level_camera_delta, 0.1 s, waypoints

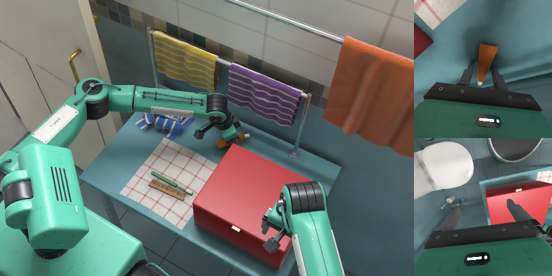R 175 1021 418, 0 100 0, -85 0 53, 110. L 71 1312 911, 29 95 10, -33 0 94, 44. Base. Camera 1328, -1 82 57, 100 1 0

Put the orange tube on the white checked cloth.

R500500500500500500500 L500500501500500501498 B500499500
